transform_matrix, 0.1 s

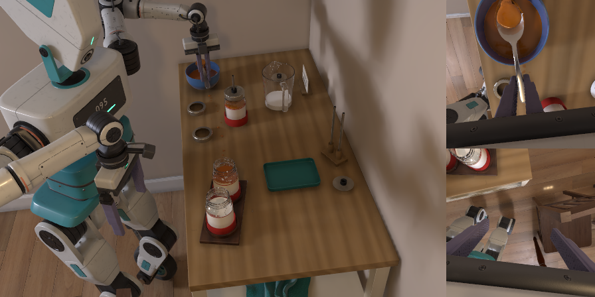R 340 -189 262, 0 0 -100, 21 -98 0, 128. L 126 576 103, 3 -4 -100, 81 59 0, 13. Base. Camera 958 -762 1163, -37 64 -67, 89 44 -8
right matrix: 0.979 0.205 -0.001 0.340 0.205 -0.979 0.001 -0.189 -0.001 -0.001 -1.000 0.262; gripper: 0.128
left matrix: -0.591 0.806 0.033 0.126 0.805 0.592 -0.044 0.576 -0.055 0.001 -0.999 0.103; gripper: 0.013
base: 0.000 0.000 0.000

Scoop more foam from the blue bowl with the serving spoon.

left matrix: -0.591 0.806 0.032 0.125 0.805 0.592 -0.043 0.577 -0.054 0.000 -0.999 0.104; gripper: 0.000
